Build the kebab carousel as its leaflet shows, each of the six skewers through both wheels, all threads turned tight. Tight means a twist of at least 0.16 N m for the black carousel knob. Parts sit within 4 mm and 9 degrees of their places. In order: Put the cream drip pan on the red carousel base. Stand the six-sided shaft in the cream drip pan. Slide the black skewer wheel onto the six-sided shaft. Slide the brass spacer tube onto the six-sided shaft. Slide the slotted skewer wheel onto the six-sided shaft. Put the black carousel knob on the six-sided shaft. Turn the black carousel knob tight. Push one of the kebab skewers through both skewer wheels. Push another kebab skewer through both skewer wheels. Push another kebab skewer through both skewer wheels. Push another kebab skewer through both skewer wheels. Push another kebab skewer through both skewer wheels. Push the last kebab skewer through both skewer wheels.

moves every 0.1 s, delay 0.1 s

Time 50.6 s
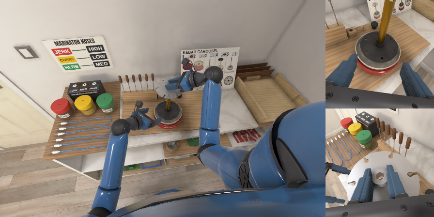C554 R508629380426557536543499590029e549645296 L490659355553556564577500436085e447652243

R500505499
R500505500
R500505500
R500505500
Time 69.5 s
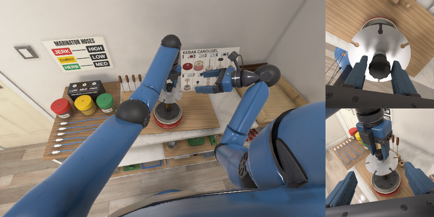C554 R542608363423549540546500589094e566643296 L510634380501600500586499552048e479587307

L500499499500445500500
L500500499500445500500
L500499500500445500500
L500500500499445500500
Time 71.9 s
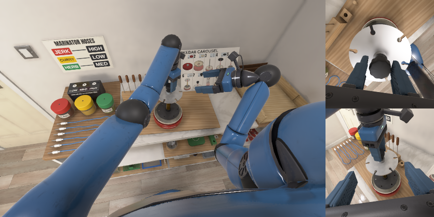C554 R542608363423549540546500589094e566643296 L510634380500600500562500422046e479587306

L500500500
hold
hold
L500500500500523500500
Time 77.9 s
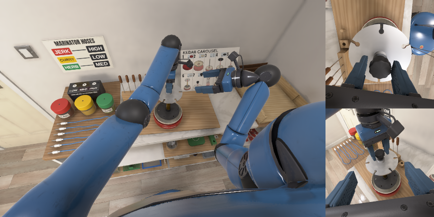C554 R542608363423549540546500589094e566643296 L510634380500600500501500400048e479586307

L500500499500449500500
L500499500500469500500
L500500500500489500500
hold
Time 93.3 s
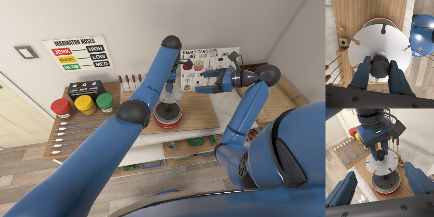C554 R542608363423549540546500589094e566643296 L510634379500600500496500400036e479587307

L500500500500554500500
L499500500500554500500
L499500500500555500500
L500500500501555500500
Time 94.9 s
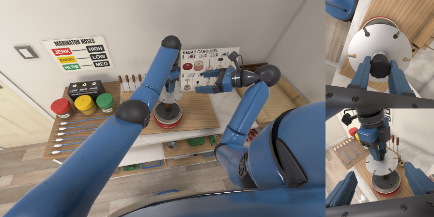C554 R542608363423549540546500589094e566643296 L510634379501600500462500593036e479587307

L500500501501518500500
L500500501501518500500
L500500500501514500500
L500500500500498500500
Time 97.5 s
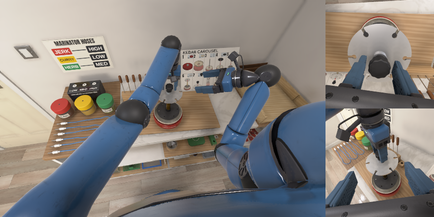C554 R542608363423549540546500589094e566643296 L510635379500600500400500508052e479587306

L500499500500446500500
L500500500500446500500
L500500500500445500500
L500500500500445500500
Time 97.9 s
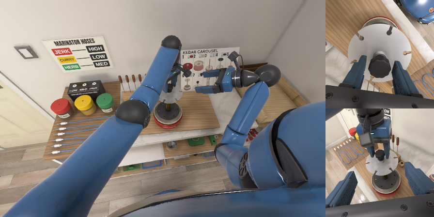C554 R542608363423549540546500589094e566643296 L510635379500600500434500425052e479587306

L500500499500445499500
L500499499500445499500
L500500500500446500500
L500499500500446500500
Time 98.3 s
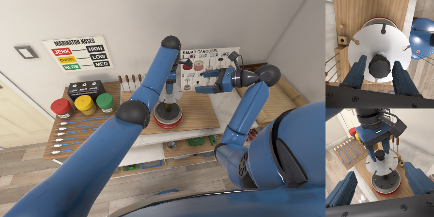C554 R542608363423549540546500589094e566643296 L510635379501600500512500401052e479588306

L500499499500449500500
L500500500499468500500
L500500500
L500499500500499500500
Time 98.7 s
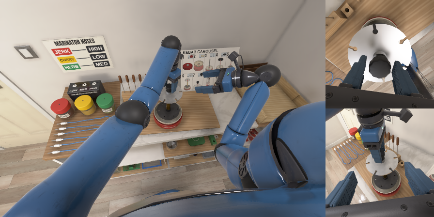C554 R542608363423549540546500589094e566643296 L510635379501600500572499431052e479587307

hold
L500498499
L499488500
L496479501501499500497
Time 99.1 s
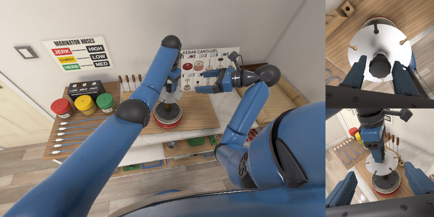C554 R542608363423549540546500589094e566643296 L510634379501600500573499432052e479587307

L481481508506496498500
L465490514510493495500
L455499518512491493500
L452505519513490493496
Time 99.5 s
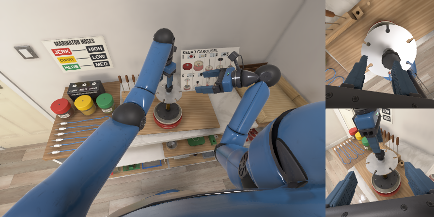C554 R542608363422548540546500589094e565643296 L502627383504600508577502436049e473593307

L452508520514490494500
L453509520514490494500
L455511519514490494500
L455512519514491494495
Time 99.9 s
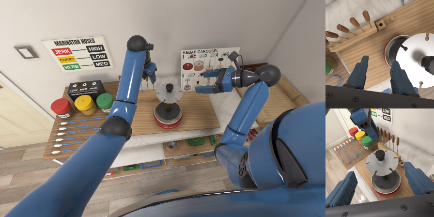C554 R542608363423549540546500589094e566643296 L485629391511596527585505447045e461607303

L455513520514491494500
L454513520514490494500
L454513520514490494500
L454512520514490494495
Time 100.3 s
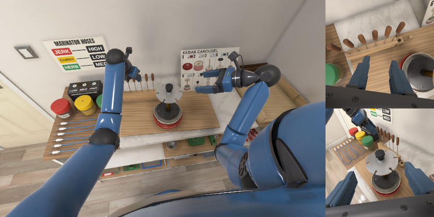C554 R542608363422549540546500589094e566643296 L462636401514585550593506464040e449617298

L454511520514490494500
L457510519513491494500
L466508515511493495500
L476505511508495497500
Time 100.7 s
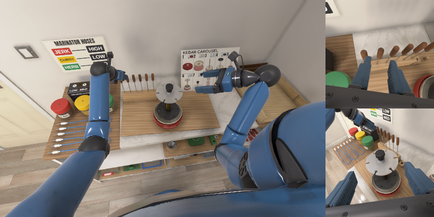C554 R542608363423549540546500589094e566643296 L444640409514573566597503477035e440622294

L487502506504497498500
hold
hold
hold
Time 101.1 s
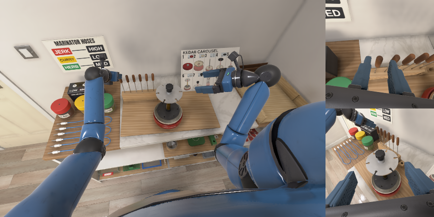C554 R542608363423549540546500589094e566643296 L435642413513566574599500483035e437623293

hold
hold
L501506504500500500497
L501512508500500500493
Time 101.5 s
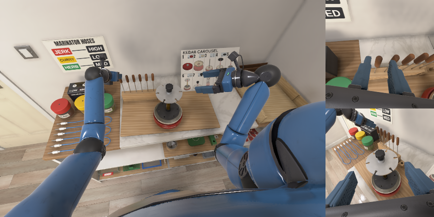C554 R542608363423549540546500589094e566643296 L435642413512566574599500483035e437623293

L502515511
L502516512500500501491
L502515510
L501511508
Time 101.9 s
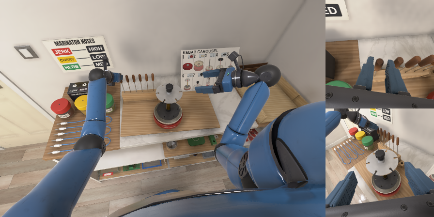C554 R542608363423549540546500589094e566643296 L436649418512566574599500483026e437620296

L501506504
hold
hold
L500499499500500500481
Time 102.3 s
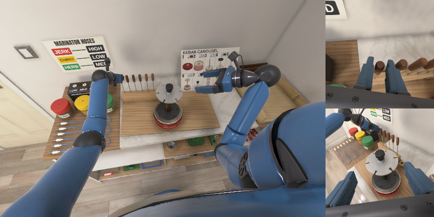C554 R542608363423549540546500589094e566643296 L437652420512567574599501483026e437618297

hold
hold
hold
hold
hold
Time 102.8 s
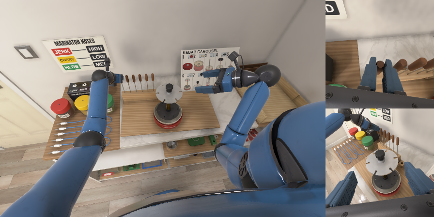C554 R542608363423549540546500589094e566643296 L436652420512567574599501483017e437618297

hold
hold
L499488500
L499476500
L499467500500500500500
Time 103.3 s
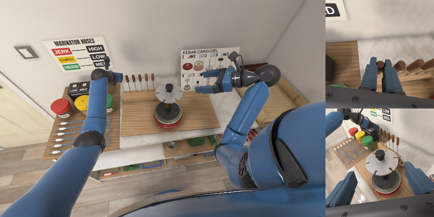C554 R542608363423549540546500589094e566643296 L436648420512566574599500483015e437618297

L500463500
L500461500
L501460499
L505456497500502500500
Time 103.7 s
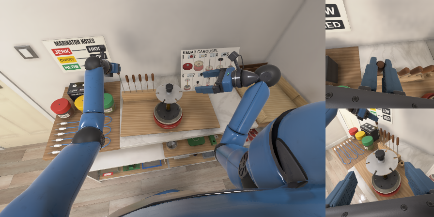C554 R542608363423549540546500589094e566643296 L436635420512566574599500483015e437615300

L513453494500505500500
L526457487500510500500
L537465481500515500500
L541469479500517500500
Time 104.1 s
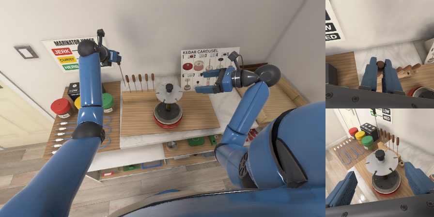C554 R542608363423549540546500589094e566643296 L445614416520566572596500473015e438611302

L543469478500517499500
L545471480499517499500
L546473483499518500500
L549474486500518500500
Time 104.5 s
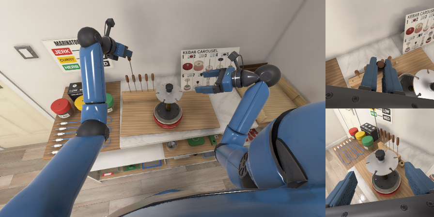C554 R542608363423549540546500589094e566643296 L461602408536566566588500452015e442609304

L550475488500518499500
L552478488500518499500
L552481488500517500500
L552484485500517500500
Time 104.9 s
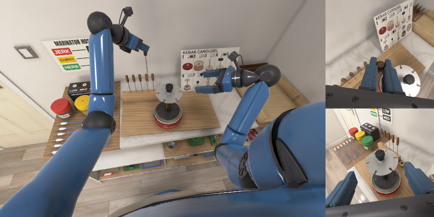C554 R542608363423549540546500589094e566643296 L486590401554566552570500428015e449602307

L552488481500518500500
L551492477500518499500
L549495474500517499500
L548498472500516500500
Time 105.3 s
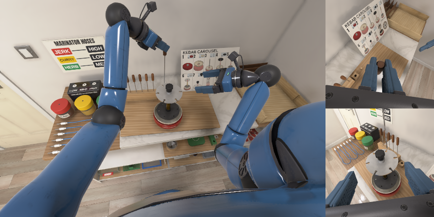C554 R542608363423549540546500589094e566643296 L506586393565566538551500414015e458597309

L545500473500516500500
L533505480500512500500
L518511489499506500500
L507509495499503499500
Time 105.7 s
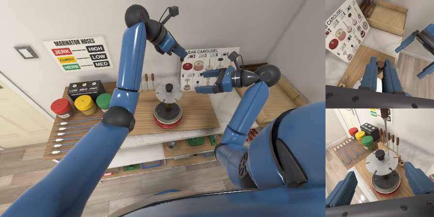C554 R542608363422549540546500589094e565643296 L524587382571566523531500405015e466597308

L501503499500501499500
hold
hold
hold
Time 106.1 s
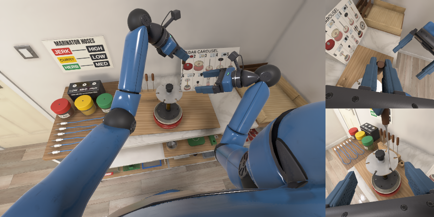C554 R542608363423549540546500589094e566643296 L526589381572566521528499404015e467598307

L500500499
L500502499500500501500
L500504499
L500505499
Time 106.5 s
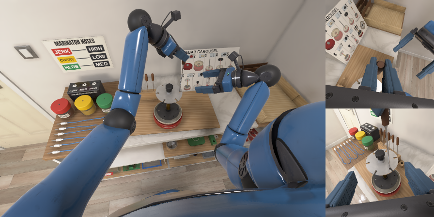C554 R542608363423549540546500589094e566643296 L526590381572566521528500404015e467598307

L500505500
L500505500
hold
L500501499
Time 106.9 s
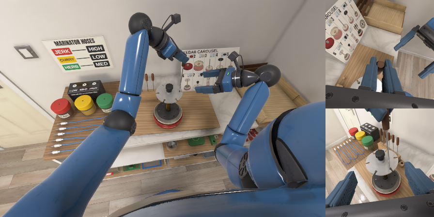C554 R542608363423549540546500589094e566643296 L526592381572566521528500404015e467599306

hold
hold
L500501500
L500510500
L500521500
